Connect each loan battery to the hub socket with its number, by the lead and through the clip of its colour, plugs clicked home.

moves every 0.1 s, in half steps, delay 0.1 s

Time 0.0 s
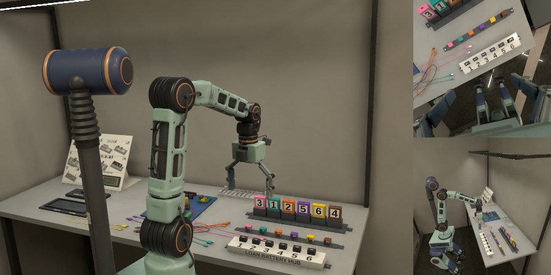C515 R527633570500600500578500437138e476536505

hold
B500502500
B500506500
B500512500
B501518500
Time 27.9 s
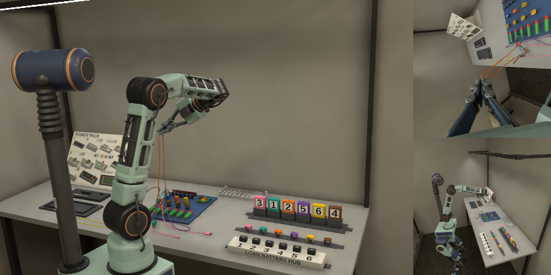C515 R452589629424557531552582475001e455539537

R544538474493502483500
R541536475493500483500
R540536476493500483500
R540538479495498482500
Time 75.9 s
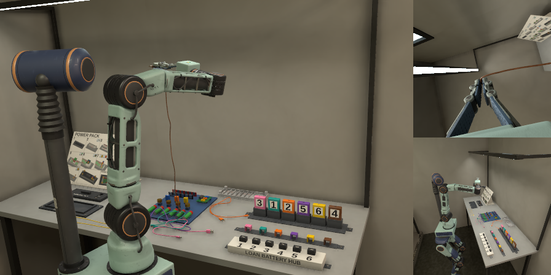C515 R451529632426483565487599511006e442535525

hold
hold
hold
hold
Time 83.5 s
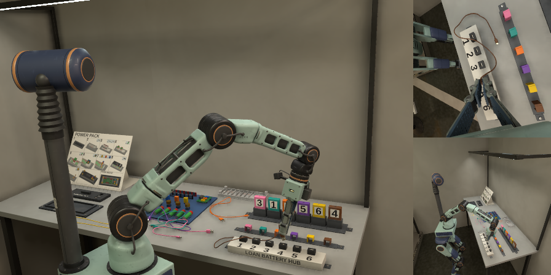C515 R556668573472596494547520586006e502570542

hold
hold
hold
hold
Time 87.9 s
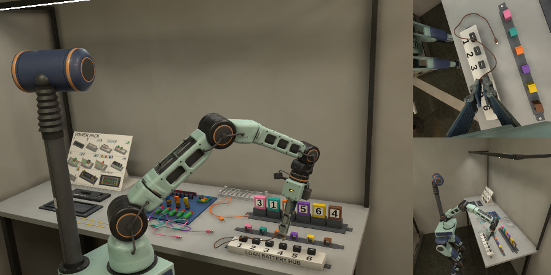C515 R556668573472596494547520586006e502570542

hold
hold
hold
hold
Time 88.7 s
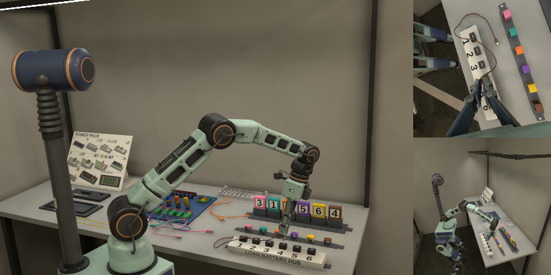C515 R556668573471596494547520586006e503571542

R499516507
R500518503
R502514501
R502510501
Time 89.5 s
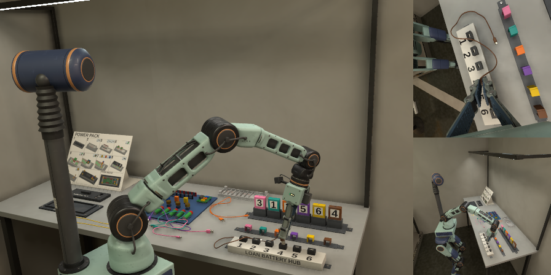C515 R556673575470595493547521586006e504574543

hold
R502502504
R496502505
R493502505
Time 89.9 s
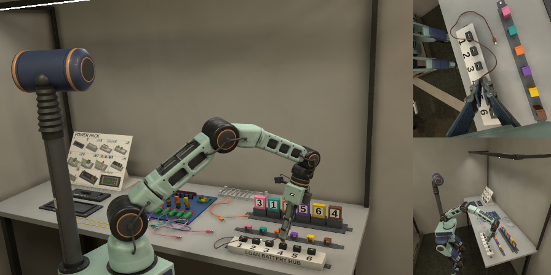C515 R556673575470595492547522586006e505574544

R490500505
R492500503502500501500
R496502499513500509500
R500504494525500520500
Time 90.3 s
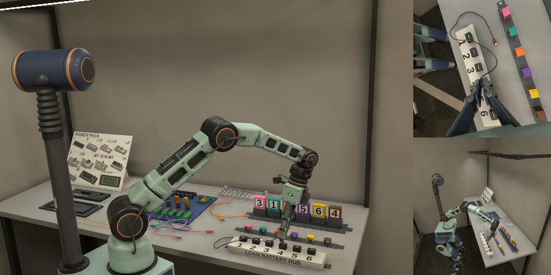C515 R555673576470595494547520586006e505573542

R502506491531500525500
R505508491533500526500
R505508491533500523500
R505508491531500519500
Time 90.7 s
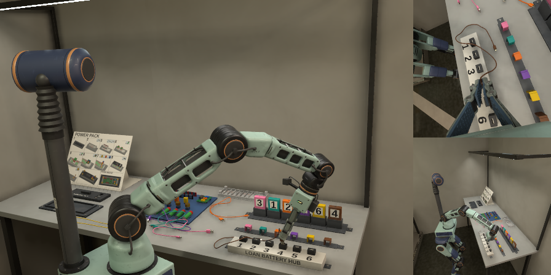C515 R557674573454588515544508589006e514583532

R501506493526500510500
R498506496516500500500
R498506499501500498500
R502510501492500503500
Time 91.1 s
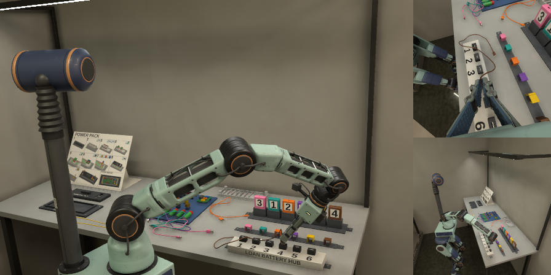C515 R557674572450582528544497590006e516586526

R502512501492500503500
R501514498
hold
hold
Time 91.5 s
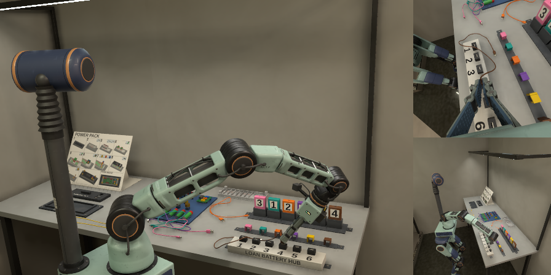C515 R557675572448582525544501590006e516588528

hold
R500514500
R500518500
R500522500
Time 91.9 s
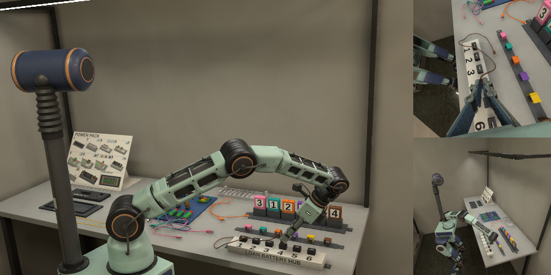C515 R557676572448582525544501590006e517588528

R500524500
R500522500
R500526500
hold
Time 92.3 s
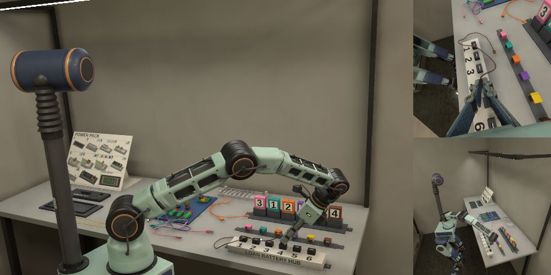C515 R558677572448581525544500590006e517590528

hold
R499520502
R500514500
R500510500
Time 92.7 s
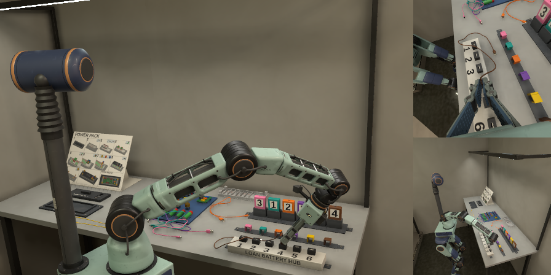C515 R558677572448581525544501590006e517589528

R500506500498500499500
hold
R502504501
hold
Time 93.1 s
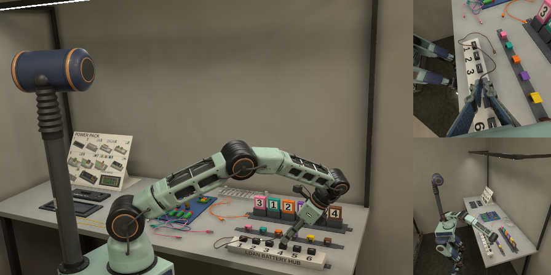C515 R558677572448581525544501590006e517589528

hold
hold
hold
hold
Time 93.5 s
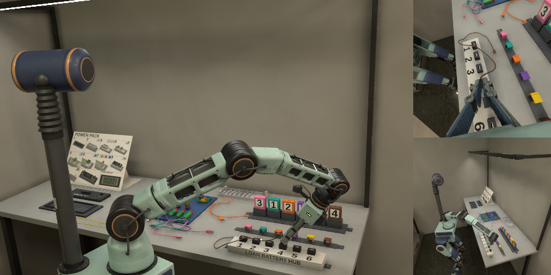C515 R558677572448581525544501590006e517589528

hold
hold
hold
hold
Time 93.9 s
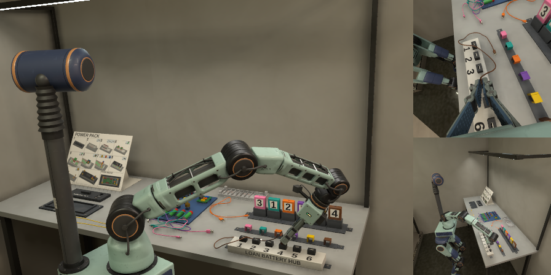C515 R558677572448581525544501590006e517589528

hold
hold
hold
hold
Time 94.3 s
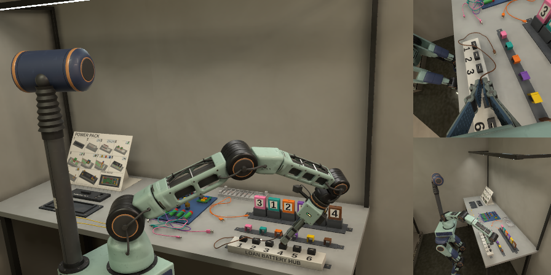C515 R558677572448581525544501590006e517589528

hold
hold
hold
hold
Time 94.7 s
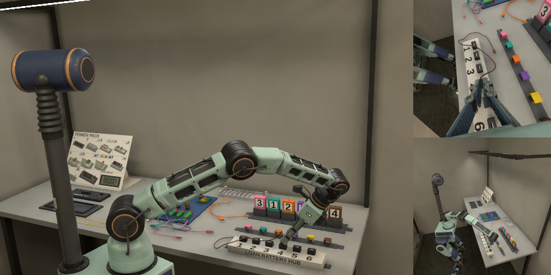C515 R558677572448581525544501590006e517589528

hold
hold
hold
hold
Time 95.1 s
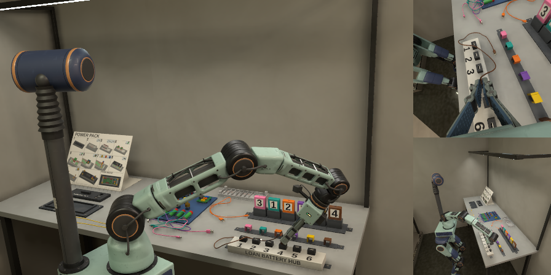C515 R558677572448581525544501590006e517589528

hold
hold
hold
hold
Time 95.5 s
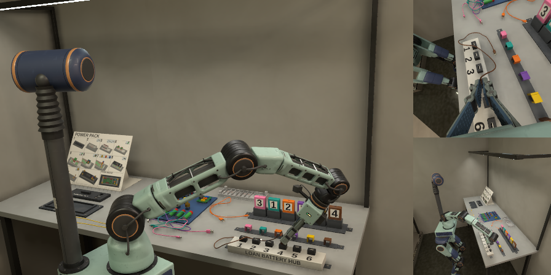C515 R558677572448581525544501590006e517589528

hold
hold
hold
hold
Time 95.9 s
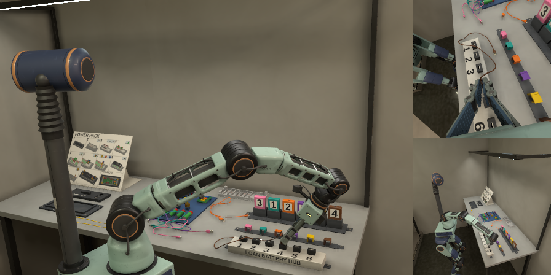C515 R558677572448581525544501590006e517589528

hold
hold
hold
hold
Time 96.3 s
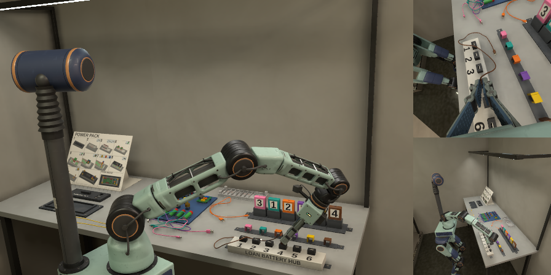C515 R558677572448581525544501590006e517589528

hold
hold
hold
hold
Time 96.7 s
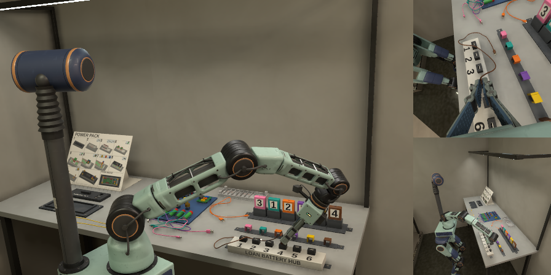C515 R558677572448581525544501590006e517589528

hold
hold
hold
hold
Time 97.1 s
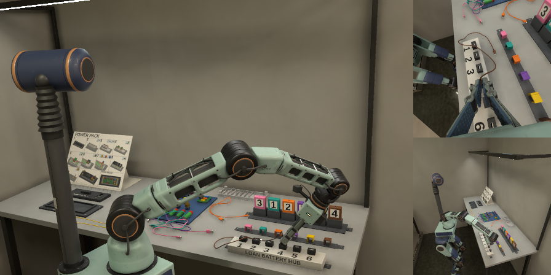C515 R558677572448582525544501590006e517589528

hold
hold
hold
hold
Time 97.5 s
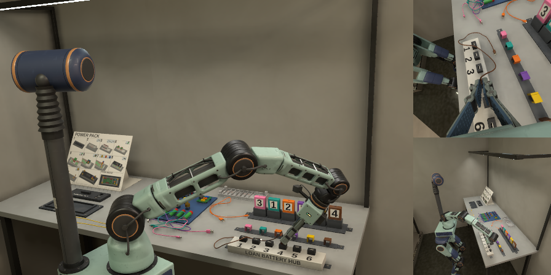C515 R558677572448582525544501590006e517589528

hold
hold
hold
hold
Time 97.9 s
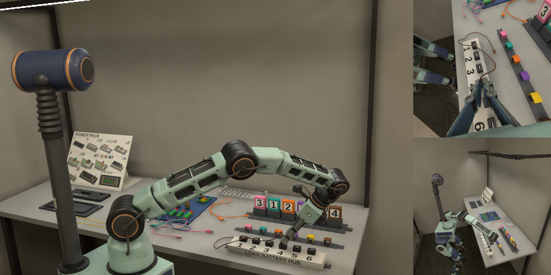C515 R558677572448582525544501590006e517589528

hold
hold
hold
hold
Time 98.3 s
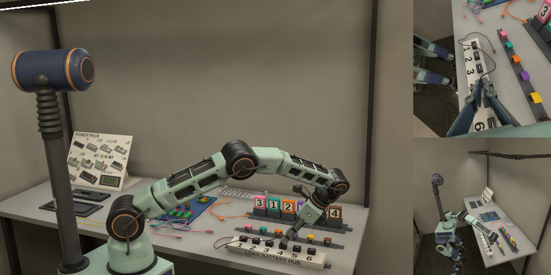C515 R558677572448582525544501590006e517589528

hold
hold
hold
hold
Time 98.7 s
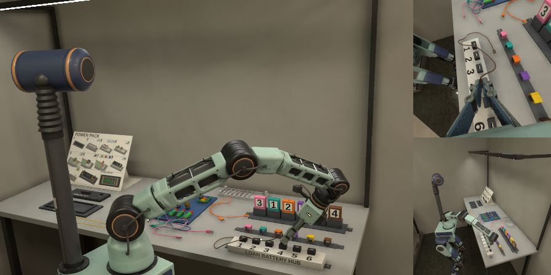C515 R558677572448582525544501590006e517589528

hold
R500504500500500500512
hold
hold
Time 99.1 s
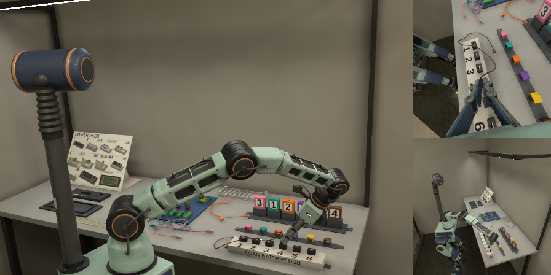C515 R558677572447581525544501590012e517589528

R500500500
hold
R504496498
R507490495
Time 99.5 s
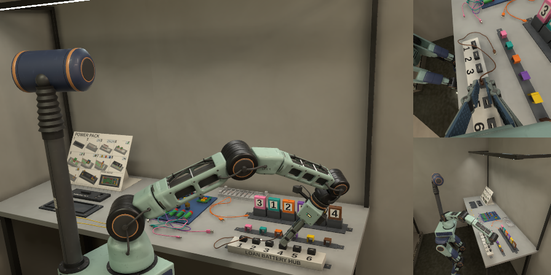C515 R558677572448581525544501590018e517589528

R514478493
R522464490
R525454487
R525448487
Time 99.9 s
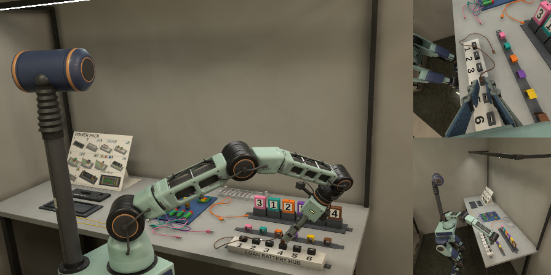C515 R561671570448582525544501590018e517591528

R518440495498500496500
R505434504495500490500
R484436521489500479500
R467448538484498467500
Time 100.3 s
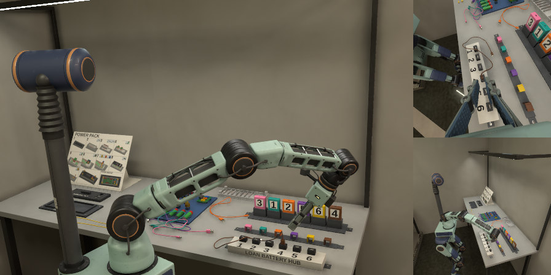C515 R564657570452585523544501590018e513581529

R445462553477498456500
R433482561474498448500
R429498566472498444500
R432514563472498447500
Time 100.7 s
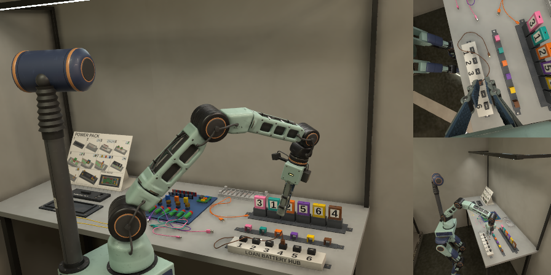C515 R552651582485599506544501590018e486554538

R436532561474498445500
R433548561472498441500
R433560558470498440500
R443572553473498442500
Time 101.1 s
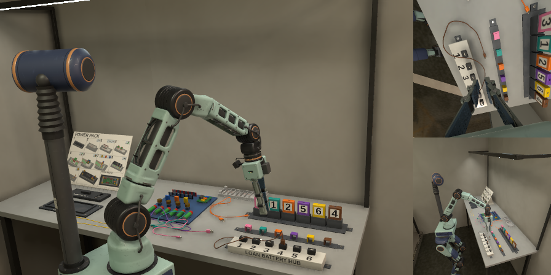C515 R537659595528595485543501590018e466548552

R451576547478498449500
R453572544480498456500
R465554533487500470500
R479538521495500485500
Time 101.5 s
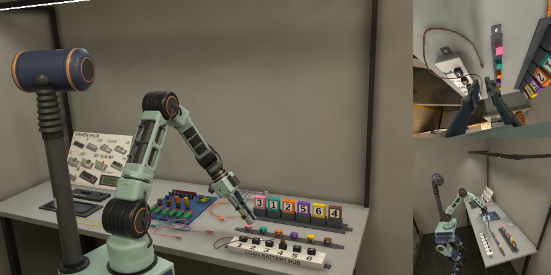C515 R526674606560575472542501591018e456559575

R492518506
R497506500500500500500
hold
R500500500
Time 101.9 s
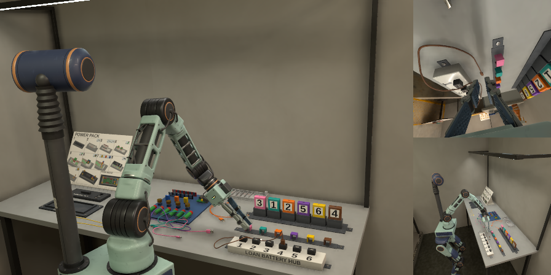C515 R525678608563572471542500591018e455561578

hold
hold
hold
R510512495497500495500
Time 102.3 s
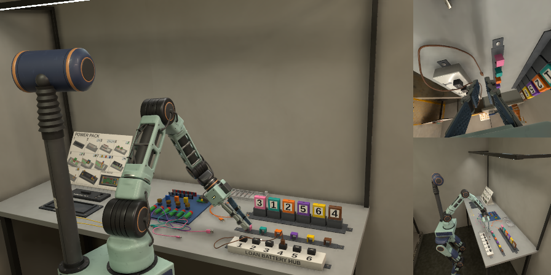C515 R525678608563572471542500591018e455560578

R522524490496498489500
R530534487495498485500
R533538484493498483500
R526534488495498488500
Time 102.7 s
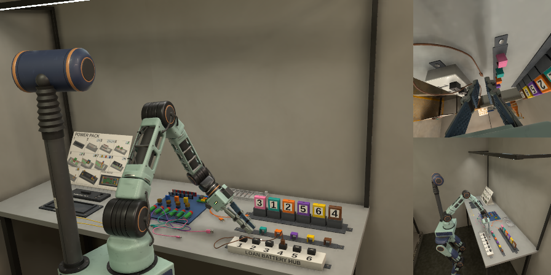C515 R530683605569565469541500591018e455568585

R514522493
R505514497
R501512498
R500512500e507508504
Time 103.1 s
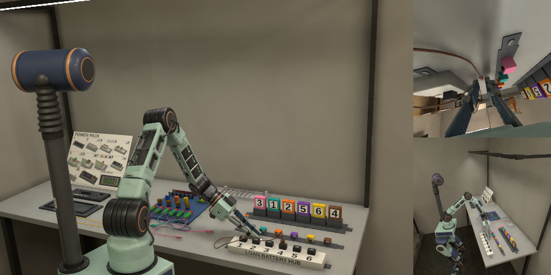C515 R533688604572562469540499591018e455572588

R500510500e507506504
R501506498500500500500e503504503
Re502504501
hold
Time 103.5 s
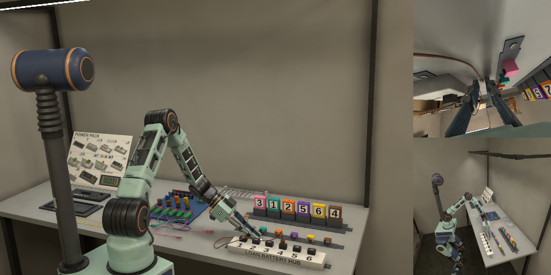C515 R533689604572561469540499592018e456572588

hold
hold
hold
hold
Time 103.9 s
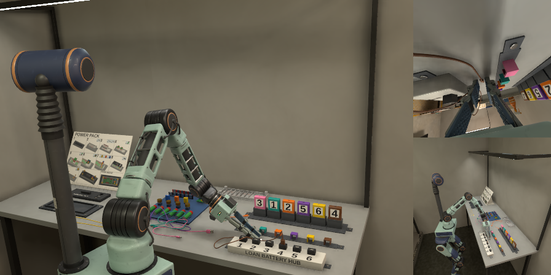C515 R533689604572562469540499591018e456572588

hold
hold
hold
hold
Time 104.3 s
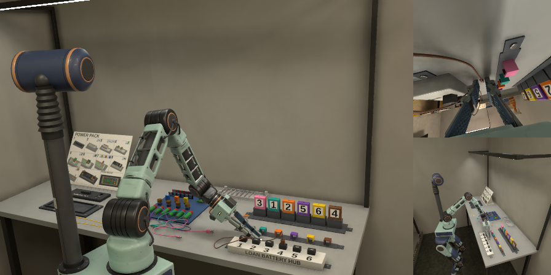C515 R533689604572562469540499592018e456572588

hold
hold
hold
hold
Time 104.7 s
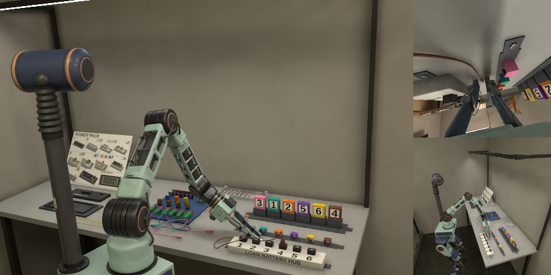C515 R533689604572562469540499592018e456572588

hold
hold
hold
hold
